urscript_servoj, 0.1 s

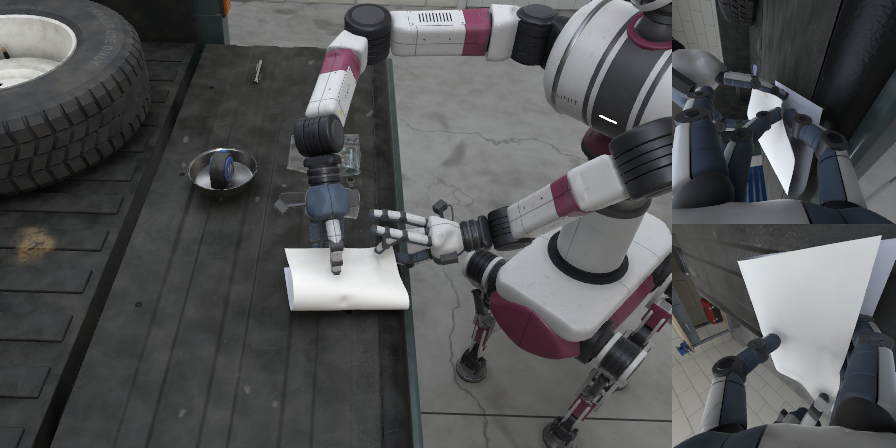R joints 107 50 82 84 111 46 -33, 727 -202 64, 34 55 -76, -41 -65 -65, 72, tips 0 -13 143, 23 74 147, 0 76 146, -23 75 147. L joints 123 -11 38 102 -10 58 -30, 612 -181 36, 69 -67 -28, -24 15 -96, 0, tips 0 8 145, 23 -82 144, 0 -7 149, -23 -88 141. Torso joints 119. Camera 1270 353 882, -51 -53 -68, -73 69 2
servoj([1.8644, 0.8654, 1.4321, 1.4697, 1.9446, 0.7958, -0.5827]) # right
rq_move(110) # right
set_thumb([0.000, -0.013, 0.143]) # right
set_index([0.023, 0.074, 0.147]) # right
set_middle([0.000, 0.076, 0.146]) # right
set_ring([-0.023, 0.075, 0.147]) # right
servoj([2.1478, -0.1982, 0.6553, 1.7795, -0.1752, 1.0178, -0.5174]) # left
rq_move(255) # left
set_thumb([0.000, 0.008, 0.145]) # left
set_index([0.023, -0.082, 0.144]) # left
set_middle([0.000, -0.007, 0.149]) # left
set_ring([-0.023, -0.088, 0.141]) # left
set_torso([0.119])

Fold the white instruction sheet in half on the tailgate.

servoj([1.9046, 0.7998, 1.3816, 1.4298, 1.8897, 0.8548, -0.5112]) # right
rq_move(99) # right
set_middle([0.000, 0.082, 0.143]) # right
set_ring([-0.023, 0.083, 0.143]) # right
servoj([2.1504, -0.1982, 0.6561, 1.7806, -0.1738, 1.0164, -0.5181]) # left
set_thumb([0.000, -0.004, 0.140]) # left
set_index([0.023, -0.083, 0.143]) # left
set_middle([0.000, 0.016, 0.138]) # left
set_ring([-0.023, -0.090, 0.139]) # left
